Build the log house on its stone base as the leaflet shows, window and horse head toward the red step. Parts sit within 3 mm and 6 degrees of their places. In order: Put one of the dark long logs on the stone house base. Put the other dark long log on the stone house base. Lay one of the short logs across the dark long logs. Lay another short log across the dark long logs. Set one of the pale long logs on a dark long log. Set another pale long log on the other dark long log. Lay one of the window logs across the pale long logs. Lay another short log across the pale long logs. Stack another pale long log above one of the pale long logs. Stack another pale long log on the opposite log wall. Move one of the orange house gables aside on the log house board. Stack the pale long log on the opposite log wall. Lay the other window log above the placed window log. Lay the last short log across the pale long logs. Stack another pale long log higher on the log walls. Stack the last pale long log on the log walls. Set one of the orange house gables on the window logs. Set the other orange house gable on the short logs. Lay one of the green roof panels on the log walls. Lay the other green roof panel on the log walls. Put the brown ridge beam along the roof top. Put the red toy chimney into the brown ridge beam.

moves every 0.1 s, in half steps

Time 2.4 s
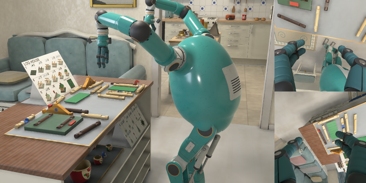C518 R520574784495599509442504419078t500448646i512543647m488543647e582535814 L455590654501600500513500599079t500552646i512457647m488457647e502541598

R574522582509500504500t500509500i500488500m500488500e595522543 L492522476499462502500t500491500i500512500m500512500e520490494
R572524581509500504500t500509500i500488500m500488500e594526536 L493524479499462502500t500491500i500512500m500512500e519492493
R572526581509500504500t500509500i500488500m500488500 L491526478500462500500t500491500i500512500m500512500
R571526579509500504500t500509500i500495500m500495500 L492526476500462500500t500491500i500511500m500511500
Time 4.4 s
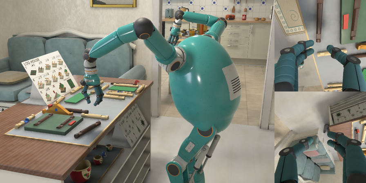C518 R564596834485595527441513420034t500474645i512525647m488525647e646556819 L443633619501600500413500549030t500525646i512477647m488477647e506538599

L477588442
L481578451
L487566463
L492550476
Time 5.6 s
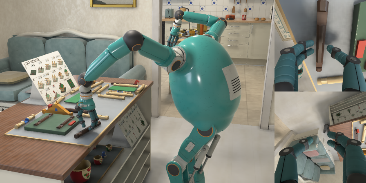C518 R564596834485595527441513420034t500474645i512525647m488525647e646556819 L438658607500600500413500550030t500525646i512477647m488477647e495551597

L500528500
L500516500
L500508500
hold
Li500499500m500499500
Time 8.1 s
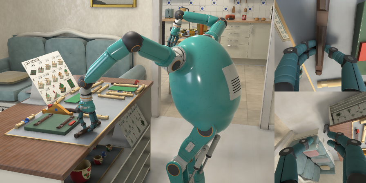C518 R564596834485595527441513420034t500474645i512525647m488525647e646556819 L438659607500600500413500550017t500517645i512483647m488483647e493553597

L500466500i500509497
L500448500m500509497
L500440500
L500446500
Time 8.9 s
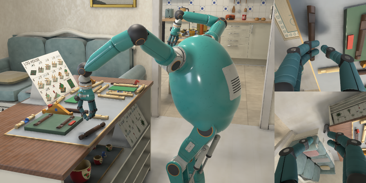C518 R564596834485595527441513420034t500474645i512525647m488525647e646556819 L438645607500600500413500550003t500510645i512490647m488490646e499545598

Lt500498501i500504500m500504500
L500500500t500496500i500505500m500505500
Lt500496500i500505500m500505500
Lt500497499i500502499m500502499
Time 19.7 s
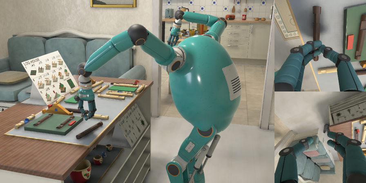C518 R564596834485595527441513420034t500474645i512525647m488525647e646556819 L438645607500600500413500550000t500505645i512496646m488496646e499545598

L510500507t500499499i500501499m500501499
L522504515t500506500i500494500m500494500
L530518521t500515501i500485501m500485501
L533532523t500519501i500483501m500483501
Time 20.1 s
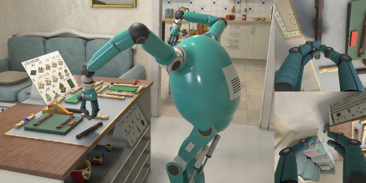C518 R564596834485595527441513420034t500474645i512525647m488525647e646556819 L442647610500600500413500550001t500510645i512491646m488491646e500543598

L525532517i500485500m500485500
L514524511
L506514505i500496500m500496500
hold
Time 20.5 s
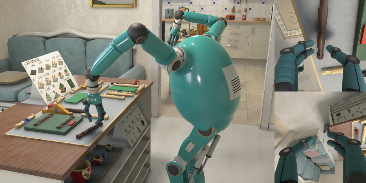C518 R564596834485595527441513420034t500474645i512525647m488525647e646556819 L445652613500600500413500550030t500524646i512477646m488477646e499544599

hold
hold
L495514497
L490526493
L492532494501500498500
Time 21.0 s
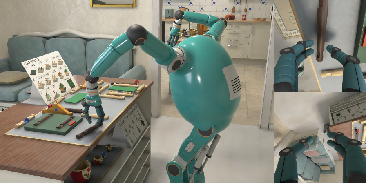C518 R564596834485595527441513420034t500474645i512525647m488525647e646556819 L444655612500600500413500550031t500524646i512477647m488477647e498546598

L497532496
L500524500
L500514500
L500506500
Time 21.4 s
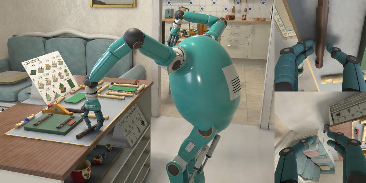C518 R564596834485595527441513420034t500474645i512525647m488525647e646556819 L444660612500600500413500550031t500524646i512477647m488477647e495549598

hold
hold
hold
Rt500501500i500499500m500499500 Lt500494500i500505500m500505500
hold
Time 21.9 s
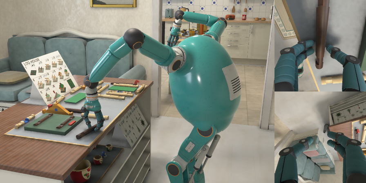C518 R564596834485595527441513420034t500474645i512525647m488525647e646556819 L444660612500600500413500550026t500522646i512478647m488478647e495549598

Lt500494500i500505500m500505500
Lt500494500i500505500m500505500
Lt500499500i500505500m500505500
Lt500496498i500503499m500502499
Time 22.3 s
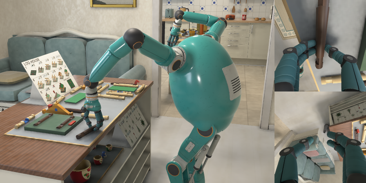C518 R564596834485595527441513420032t500475645i512524647m488524647e646556819 L444660612500600500413500550020t500519647i512482647m488482647e495549598

Lt500492497i500505498m500505498
Lt500487495i500507497m500507497
L500494500i500508497m500508497
L500484500t500488495i500509497m500509497
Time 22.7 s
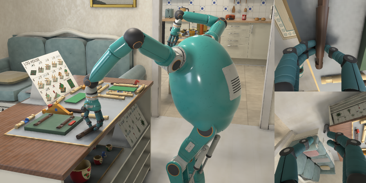C518 R564596834485595527441513420032t500475645i512524647m488524647e646556819 L444660612500600500413500550019t500518646i512482647m488482647e495549598

L501470507502504501500
L507456519504508497500
L515448538507514495500
L521444561512524493500
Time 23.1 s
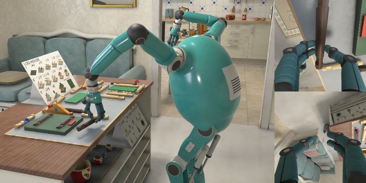C518 R564596834485595527441513420032t500475645i512524647m488524647e646556819 L446650618503600504418500557018t500518645i512482647m488482647e499544599

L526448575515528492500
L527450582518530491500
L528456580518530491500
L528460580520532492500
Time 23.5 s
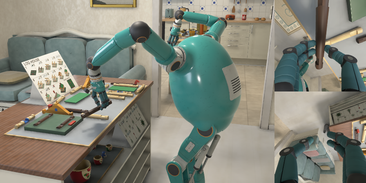C518 R564596834485595527441513420032t500475645i512524647m488524647e646556819 L452640636511598515432496573018t500517645i512482647m488482646e502542598

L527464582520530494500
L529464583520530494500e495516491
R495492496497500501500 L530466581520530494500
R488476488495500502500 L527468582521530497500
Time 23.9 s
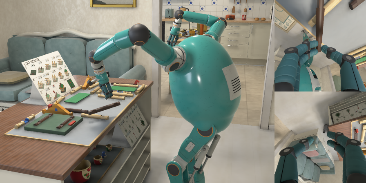C518 R564594833484595525441512420032t500475645i512524647m488524647e646556820 L459632654519595526450486586003t500509642i512489645m488489644e501545597

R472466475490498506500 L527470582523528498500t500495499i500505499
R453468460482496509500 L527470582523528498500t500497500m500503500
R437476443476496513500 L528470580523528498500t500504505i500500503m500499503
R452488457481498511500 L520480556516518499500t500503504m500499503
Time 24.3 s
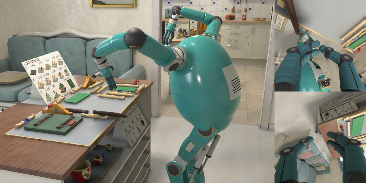C518 R553589823477597512443497418032t500475645i512524647m488524647e638554822 L465625671527589537469472591000t500508644i512491646m488490645e497549597

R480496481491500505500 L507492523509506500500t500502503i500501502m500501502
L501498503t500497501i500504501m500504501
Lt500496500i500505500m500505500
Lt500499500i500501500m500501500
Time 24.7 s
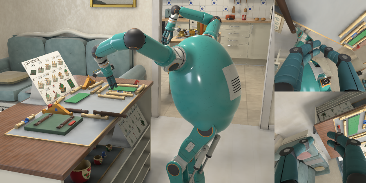C518 R552588822476596510443494418032t500475645i512524647m488524647e637554823 L465625673527588538469470590000t500506645i512494647m488493647e496550597

Lt500495498i500505498m500505498
R500500500 L500500500t500492496i500507497m500507497
L501500498496500500500t500496498i500503498m500503498
L499498497490500502500t500508500i500492500m500492500
L498504495485500504500t500518501i500483500m500483501
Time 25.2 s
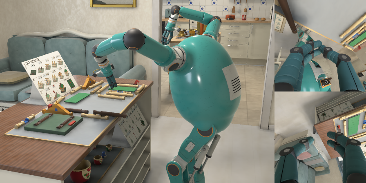C518 R552588822476597510443494418032t500475645i512524647m488524647e637554823 L465625672526590535470473591000t500505644i512495646m488494646e496550597

L497510492478500505500t500520501i500483501m500482501
L496516489471500506500t500514501i500486501
L494522488466500506500
L494524488465500508500i500497500
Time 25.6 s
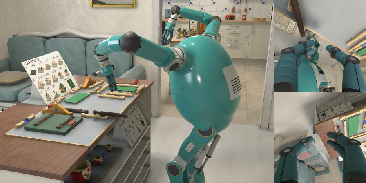C518 R552588822476597510443494418032t500475645i512524647m488524647e637554823 L464628670523596516470491595029t500524645i512478647m488477647e490555599

L493526488464500509500
L494526486464500509500
L495528487464500509500
L494530488464500509500
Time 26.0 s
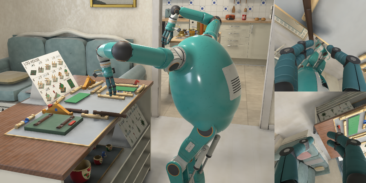C518 R552588822476597510443494418032t500475645i512524647m488524647e637554823 L462634666517598491470514594031t500524646i512477647m488476647e481565603

L494530488464500509500
L495530487463500511500
L495530487465500512500
L495532487465500512500e469542541
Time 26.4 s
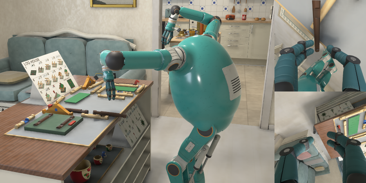C518 R552588822476597510443494418032t500475645i512524647m488524647e637554823 L461640662509593465468536588031t500524646i512477647m488476647e473577611

L494534488465500512500e470534543
L495532491468500511500e474526541
L497530492473500509500e479520539
L497522492480500508500e486512529
